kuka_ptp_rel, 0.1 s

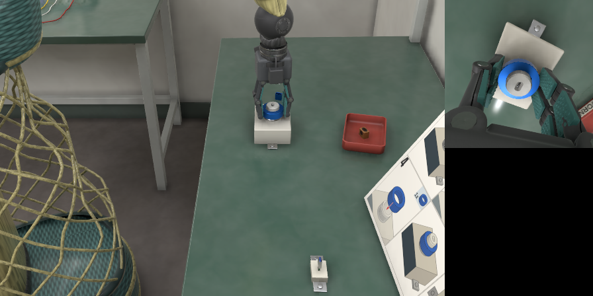R joints 120 10 -2 107 -16 -13 111, 675 -314 72, 0 0 -100, 96 -26 0, 53. Torso joints 789. Base. Camera 220 -1298 764, 25 76 -60, 94 -34 -4

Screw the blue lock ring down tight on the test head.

PTP_REL {A1 -0.01, A2 -0.07, A3 0.01, A4 -0.02, A5 -0.25, A6 -0.08, A7 -0.30}
GRIP(42.5)
